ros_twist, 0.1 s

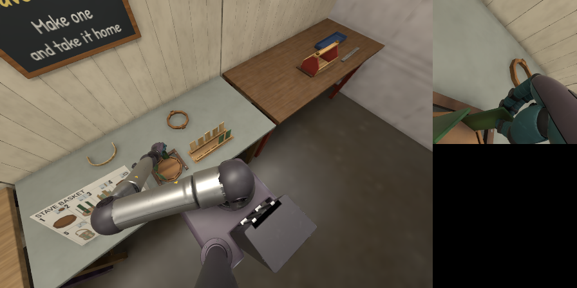R 534 119 108, -1 -29 -96, 95 -29 8, 0, tips 15 40 123, 22 55 125, 5 55 124, -10 40 66, -22 39 59. Base. Camera -7 117 1033, 37 -29 -88, -61 -79 0

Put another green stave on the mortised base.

twist: {linear: {x: 0.000, y: -0.003, z: 0.054}, angular: {x: 0.00, y: 0.00, z: 0.00}}
gripper: {position: 0.000}
thumb: {thumb_x: 0.000, thumb_y: 0.000, thumb_z: 0.000}
index: {index_x: 0.000, index_y: 0.000, index_z: 0.000}
middle: {middle_x: 0.000, middle_y: 0.000, middle_z: 0.000}
ring: {ring_x: 0.000, ring_y: 0.000, ring_z: 0.000}
little: {little_x: 0.000, little_y: 0.000, little_z: 0.000}
cmd_vel: {linear: {x: 0.000, y: 0.000}, angular: {z: 0.00}}
